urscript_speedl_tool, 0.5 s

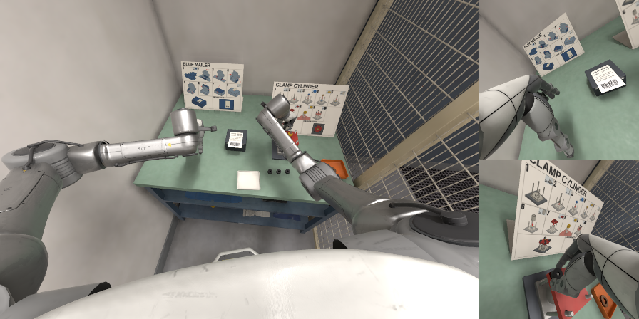R 235 615 642, 0 100 0, 78 0 63, 13, tips 15 30 133, 17 71 135, 7 47 73, -11 44 64. L -172 547 493, 0 100 0, 16 0 -99, 104, tips 9 10 133, 25 -112 135, 6 -113 135, -11 -113 131. Base. Camera 755, 0 82 58, 100 0 0

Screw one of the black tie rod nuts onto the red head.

speedl(in_tool([-0.002, 0.001, 0.001, 0.01, 0.00, -2.02]), a=5) # right
rq_move(214) # right
set_thumb([0.000, -0.005, 0.000]) # right
set_index([0.000, 0.006, 0.000]) # right
set_middle([0.000, 0.000, 0.003]) # right
set_ring([0.000, 0.000, 0.005]) # right
speedl(in_tool([0.002, 0.001, -0.001, 0.00, 0.00, 0.00]), a=5) # left
rq_move(0) # left
set_thumb([0.000, 0.000, 0.000]) # left
set_index([0.000, 0.000, 0.000]) # left
set_middle([0.000, 0.000, 0.000]) # left
set_ring([0.000, 0.000, 0.000]) # left
set_base([0.000, 0.000, 0.000])
